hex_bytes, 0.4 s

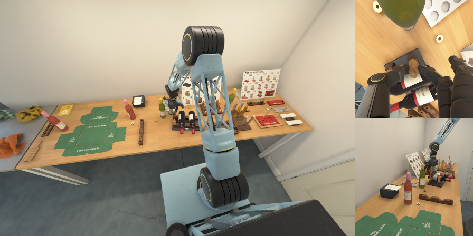R -25 810 714, 4 100 5, 52 -6 85, 17, tips 0 -22 175, 30 95 176, 0 18 177, -30 94 176. Base. Camera 922, 0 78 62, 100 0 0

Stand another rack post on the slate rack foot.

8047F589E800800800FB7800800800800800800800800800800800800800800800
